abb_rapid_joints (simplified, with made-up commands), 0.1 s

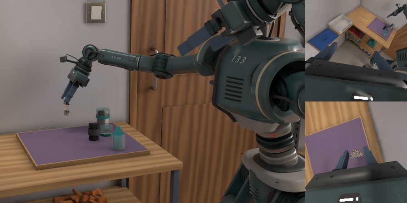R joints 54 66 -32 50 -100 73 -34, 538 -636 161, 50 7 -86, 13 -99 0, 45. L joints -12 88 67 105 -51 92 -17, 341 364 498, 53 -61 -59, -76 -65 -2, 110. Torso joints 399. Base. Camera 653 1216 608, -24 -94 -24, -97 24 3
T_ROB_R: MoveAbsJ [53.8,65.5,-32.2,49.7,-100.0,72.8,-34.1], v10, fine, tool0;
T_ROB_R: g_MoveTo 45.4;
T_ROB_L: MoveAbsJ [-12.4,87.9,66.9,105.1,-51.4,92.0,-17.1], v10, fine, tool0;
T_ROB_L: g_MoveTo 110.0;
Set_torso [399.3];
Set_base [0.0,0.0,0.0];

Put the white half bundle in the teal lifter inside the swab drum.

T_ROB_R: MoveAbsJ [46.2,73.8,-31.2,67.3,-99.6,70.6,-14.0], v800, fine, tool0;
T_ROB_R: g_MoveTo 42.1;
Set_base [0.1,0.1,0.0];
